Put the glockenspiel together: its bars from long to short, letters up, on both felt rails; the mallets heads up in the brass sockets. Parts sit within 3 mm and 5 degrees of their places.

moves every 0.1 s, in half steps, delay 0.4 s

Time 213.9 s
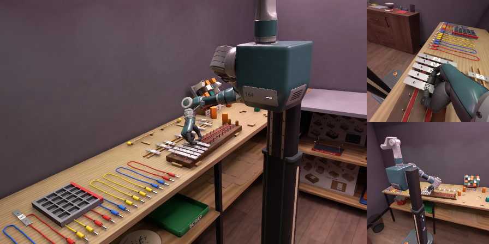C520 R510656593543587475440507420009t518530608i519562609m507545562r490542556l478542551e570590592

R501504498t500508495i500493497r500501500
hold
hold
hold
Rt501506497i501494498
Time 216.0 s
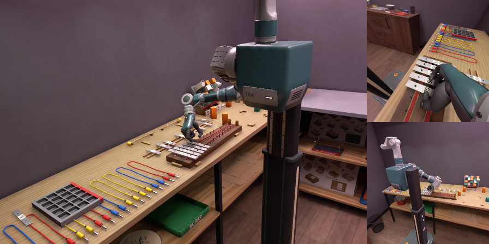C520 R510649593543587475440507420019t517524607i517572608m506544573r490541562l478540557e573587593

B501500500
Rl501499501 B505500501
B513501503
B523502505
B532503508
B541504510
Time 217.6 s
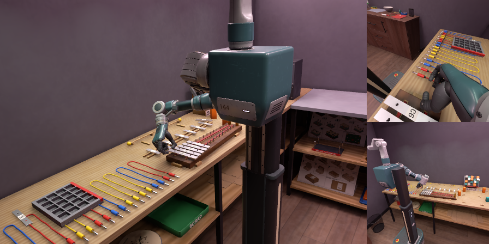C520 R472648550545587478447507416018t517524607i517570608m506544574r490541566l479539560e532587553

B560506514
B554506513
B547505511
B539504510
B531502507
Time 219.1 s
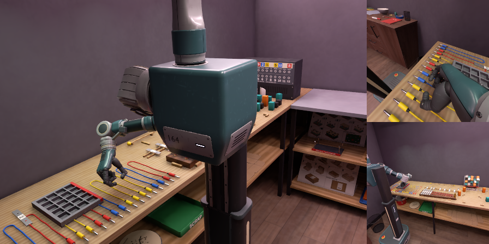C520 R430648495547587483455507411018t517524607i517570608m506544574r490541566l479539560e492587506

hold
R497496497500504500500
R493494495503508499500
R489492494503512499500e499516491
R485492495503518499500e500528481
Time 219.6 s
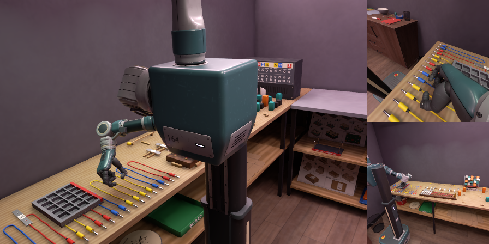C520 R430648495547587483455507411018t517524607i517570608m506544574r490541566l479539560e492587506

R477494492504526499500e500526481
R471496492507532498500e500516487
R467498492508536496500
R465500492508538496500
R465500490507538498500
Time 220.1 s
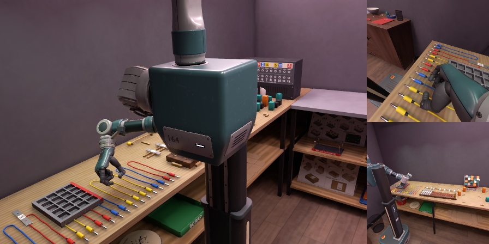C520 R426646494545587479444509418018t517524607i517570608m506544574r490541566l479539560e493591503

R465500490507538498500
R465502490508540496500
R465502492508540496500
R465502492507540498500
R465502490507538498500
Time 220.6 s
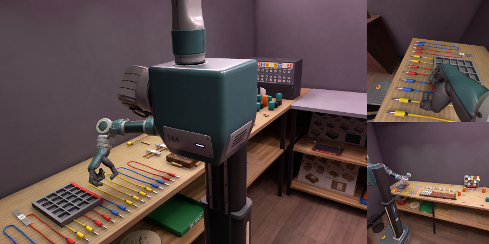C520 R417646492539587470420515442018t517524607i517570608m506544574r490541566l479539560e495594500

R465502490508538496500
R465502490508538496500
R465502490509540499500
R466504488509540499500
R466504488508540496500
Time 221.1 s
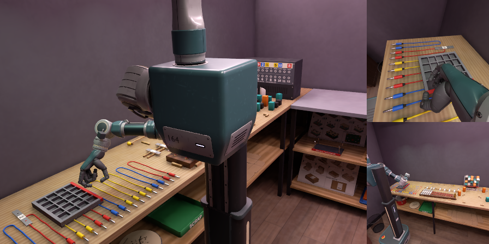C520 R407647490529588463406521474018t517524607i517570608m506544574r490541566l479539560e496597497

R465504490508538496500
R465504490507538498500e486514493
R466504488507540498500
R466504488508540496500
R466504488508540496500
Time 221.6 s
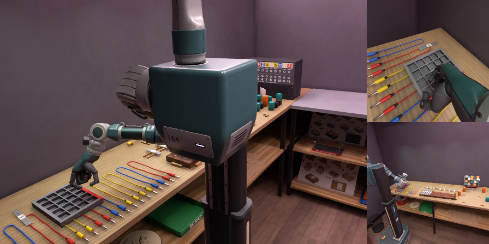C520 R398648488518590461403524511018t517524607i517570608m506544574r490541566l479539560e495601493

R464504487508538496500
R466504488508538496500
R464504489508538496500
R466506488508540496500
R466506488508540496500
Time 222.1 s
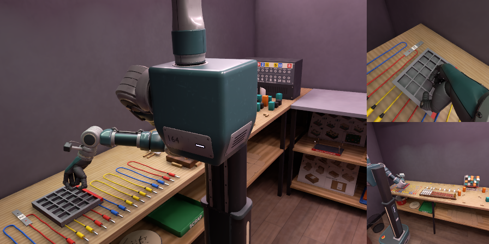C520 R388649485507592462414525545018t517524607i517570608m506544574r490541566l479539560e490607489

R464506487510538497500
R464506487510538497500
R464506487508540496500
R466506488508540496500e443526452
R467506486508538496500e440524447
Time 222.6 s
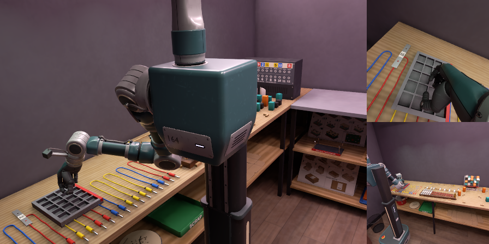C520 R378651483497595468436523573018t517524607i517570608m506544574r490541566l479539560e479615481

R467506486508538496500
R464506487508538496500
R464506489508538496500
R464508487508538496500
R464506487509540499500
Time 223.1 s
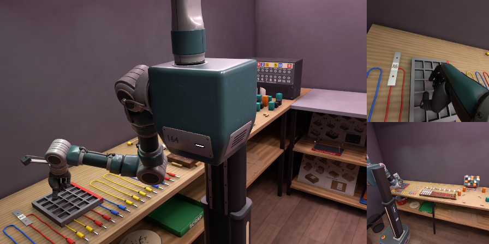C520 R369652481489597476467519592018t517524607i517570608m506544574r490541566l479539560e465621469

R466506488510540497500
R466506488508538496500
R466508488508538496500
R466508488507538498500
R464508487507538498500
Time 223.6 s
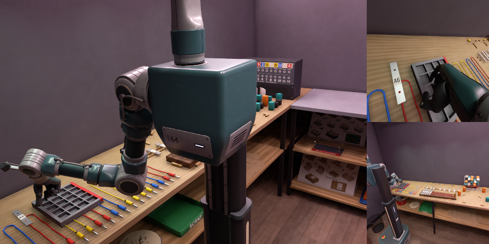C520 R359654479485598488502512599018t517524607i517570608m506544574r490541566l479539560e448622459

R466510488508538496500
R465510490508538496500
R467510490505536498500
R472508490505532498500
R479508493504524499500
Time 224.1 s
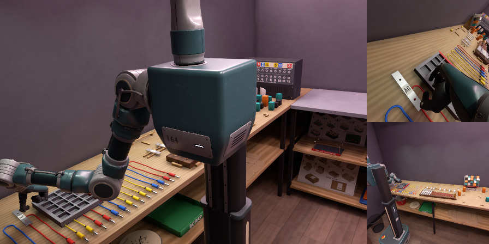C520 R349657476486599499536506593018t517524607i517570608m506544574r490541566l479539560e431617448

R485508495504518499500
R491508497503512499500
R497506497502510501500
R500502500
hold
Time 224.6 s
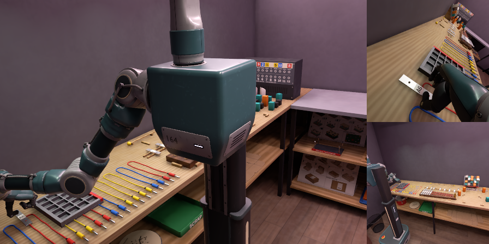C520 R342660474489599508559501581018t517524607i517570608m506544574r490541566l479539560e416608442

hold
hold
hold
hold
hold
hold
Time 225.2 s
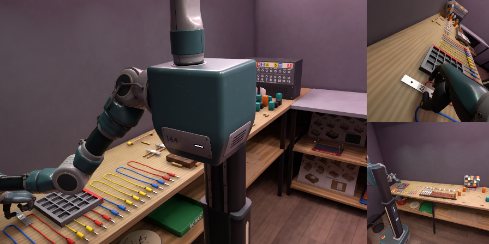C520 R341661474489599509562500578018t517524607i517570608m506544574r490541566l479539560e414606441

hold
R506498502
R505498504
hold
R504496501
hold
R504498499
R499502502
R497506503
R490510505498502499500
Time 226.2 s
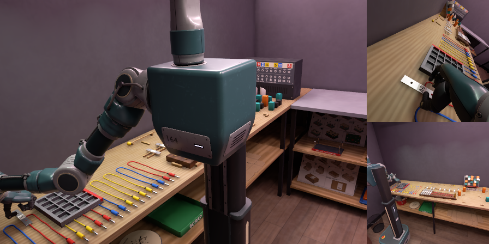C520 R341661475489599509562500578018t517524607i517570608m506544574r490541566l479539560e414606442

R487518506499504497500
R487518506
R496518505
R501512503
R504508499499500502500
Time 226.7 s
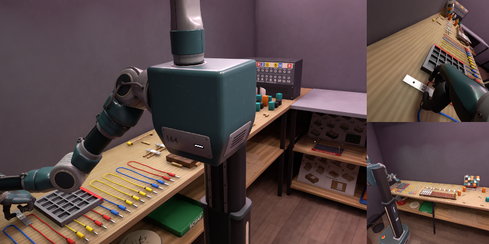C520 R339663476490599508564500577018t517524607i517570608m506544574r490541566l479539560e410602442

hold
hold
hold
hold
hold
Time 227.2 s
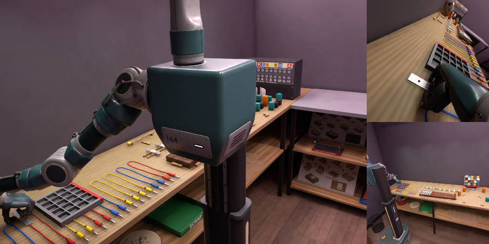C520 R337667476490599508564500577018t517524607i517570608m506544574r490541566l479539560e407599442

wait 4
R506498502t500504500i500496500
R508498503t501505500i501495500
Ri501495500
Ri500495500
Rt500501500i500495500
Rt500502500i501495500
Rt500503500i500499500
R504494499t500501499i501498499
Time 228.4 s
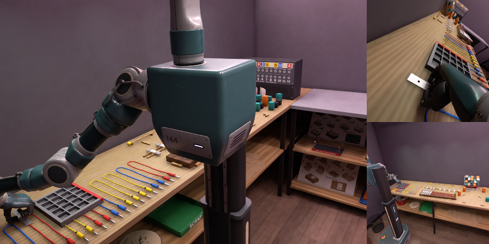C520 R338667477490599508564500577011t518529607i518564608m506543574r490541566l479539560e408600442

R504490499t500502498i501496498m500500498r500500498l500500498
R504484501t500502498i501495497m500500497r500500497l500500497
R504476501t500505498i500494497m500500497
R504468499t500506498i500493497m500500497r500500497l500500497
R504466499t500506497i501492497m500500497r500500497
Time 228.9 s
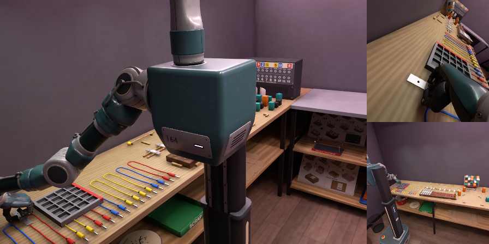C520 R338666476490599508564500577009t518529607i518562608m506543574r490541565l479539559e408600442

R504472499t500507496m500500497l501501498
R504478501t500508496m500500497r500500497l501501498
hold
Ri502491495m500500497r499501497l500500498
hold
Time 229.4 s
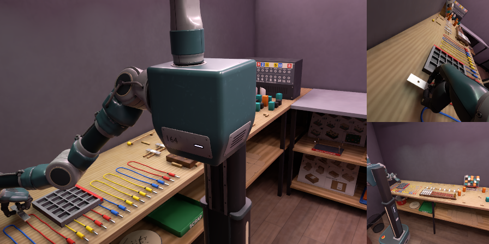C520 R338660476490599508564500577009t518530607i518562609m506544568r491541560l479539555e410602442

R504496499
Rm500501498r500501499l500501499
hold
hold
R502490501
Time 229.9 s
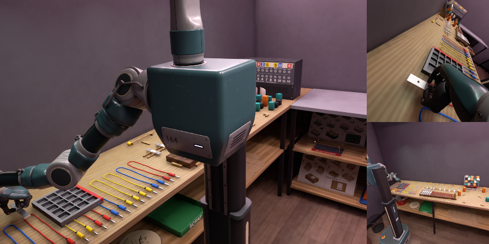C520 R338659477490599508564500577008t518530607i518562609m506544565r490541557l479540552e410602442

R506480502r500501499l500501499
R519470511500498500500
R541468523500494500500
R565468538500488500500e567552539
R582470549500484500500e584556551
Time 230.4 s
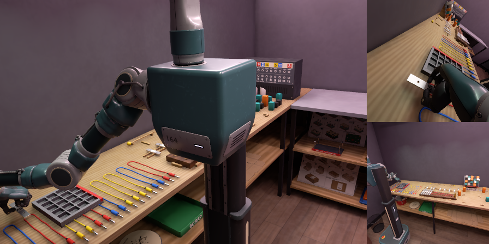C520 R338657477490599508564500577009t518530607i518562609m506545563r490542556l478541551e410602443

R595474555500482500500e592552550
R599476557500482500500e593548525
R601478557500480500500e593542512
R601480557500480500500
R602480560500482500500
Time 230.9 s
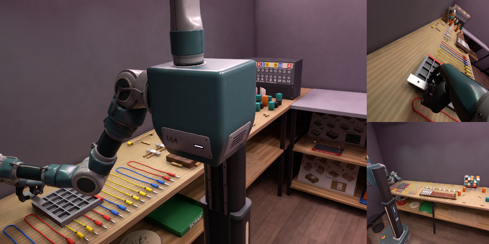C520 R354649486489599507555500584009t518530607i518562609m506545563r490543556l478542551e429615452

R604482561500482500500
R602484560500480500500e603508539
R602486558500480500500e605500538
R601486557501482498500e605494533
R601488557501482498500e602490524
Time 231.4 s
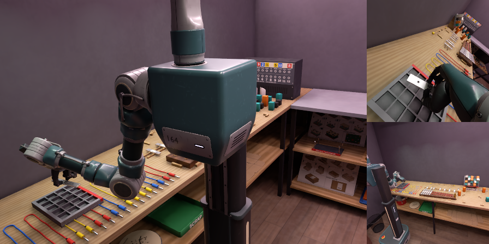C520 R381644501487599504539501592009t518530607i518562609m506545563r490543556l478542551e455623458

R592492552500482500500e598486518
R583496547500484500500e590482515
R567500537502488501500e579476522
R551502529502490501500e571470528
R534506517500494500500e550472526
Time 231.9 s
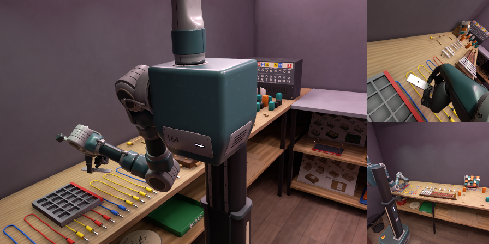C520 R406642516487599502523501597009t518530607i518562609m506545563r490543556l478542551e482622465

R520508509500496500500e529480519
Re514492509
hold
hold
hold
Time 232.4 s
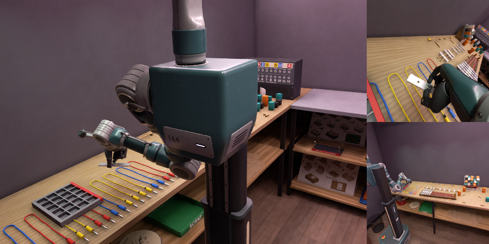C520 R418643523487599501514501599009t518530607i518562609m506545563r490543556l478542551e499615471

hold
hold
R499500496
R498500495
R498500495
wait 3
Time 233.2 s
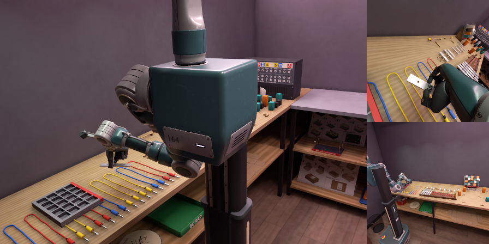C520 R418643523487599501514501599009t518530607i518562609m506545563r490543556l478542551e499615471

B495499493
B484498479
B470497460
Rt501508496i501492496 B458497446
B452496438
B453496439
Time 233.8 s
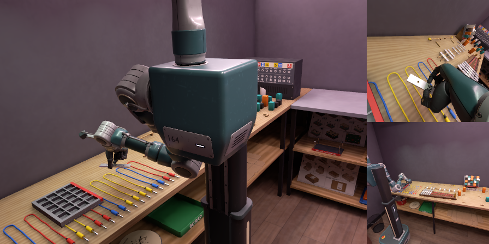C520 R419643524487599502515500599009t518530607i518562609m506545563r490543556l478542551e501615473

B461497448
B473498463
R494498492500500500500 B487499482
B493498489
B487494479
